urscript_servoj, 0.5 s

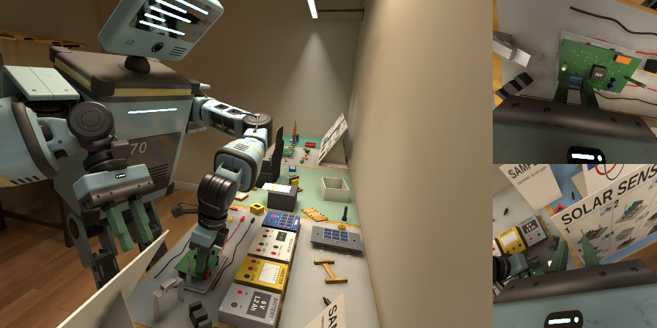R joints 82 66 -56 136 -123 91 62, 451 -291 242, 56 -4 -83, 0 -100 5, 27. L joints 103 -2 -107 77 -82 71 -85, 410 -85 56, -17 -6 -98, -30 95 0, 21. Torso joints 462. Base. Camera 823 -537 505, -52 80 -29, 83 56 5
servoj([1.4259, 1.1504, -0.9714, 2.3793, -2.1515, 1.5948, 1.0751]) # right
rq_move(193) # right
servoj([1.7966, -0.0392, -1.8627, 1.3493, -1.4292, 1.2446, -1.4795]) # left
rq_move(207) # left
set_torso([0.462])
set_base([0.000, 0.000, 0.0000])

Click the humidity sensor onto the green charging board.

servoj([1.4295, 1.1503, -0.9690, 2.3795, -2.1488, 1.5969, 1.0743]) # right
servoj([1.8582, -0.0579, -1.9190, 1.4645, -1.5561, 1.2114, -1.3086]) # left
rq_move(255) # left
set_base([0.000, 0.000, -0.0001])
